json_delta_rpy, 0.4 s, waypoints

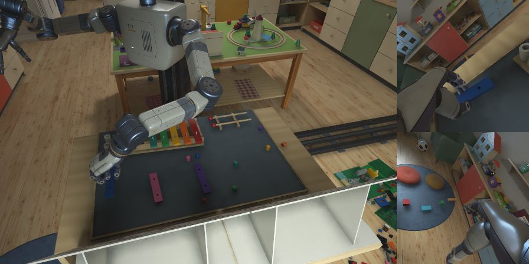R 536 -321 251, 0 0 -100, 100 0 0, 96, tips 15 -12 123, 21 106 124, 4 106 125, -13 107 122, -28 104 102. L 693 274 68, 1 0 -100, -64 76 0, 20, tips 15 -29 124, 23 -64 125, 7 -64 125, -10 -40 61, -21 -39 55. Base. Camera 1007 771 720, -66 -36 -66, -48 88 0

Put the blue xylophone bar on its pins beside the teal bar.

{"right": {"position": {"x": 0.0, "y": 0.1, "z": 0.0}, "rotation": {"roll": -0.1, "pitch": 0.0, "yaw": 0.0}}, "left": {"position": {"x": -98.6, "y": -21.2, "z": 29.7}, "rotation": {"roll": -0.2, "pitch": 0.4, "yaw": 0.7}, "grip": 0.05, "thumb": {"thumb_x": 2.9, "thumb_y": -27.8, "thumb_z": -10.9}, "index": {"index_x": -1.8, "index_y": 14.1, "index_z": -5.0}, "middle": {"middle_x": -1.5, "middle_y": 13.0, "middle_z": -6.0}, "ring": {"ring_x": 0.0, "ring_y": -0.9, "ring_z": -3.6}, "little": {"little_x": -0.3, "little_y": -1.0, "little_z": -2.6}}, "base": {"forward": -0.1, "left": 0.1, "turn_left": 0.0}}
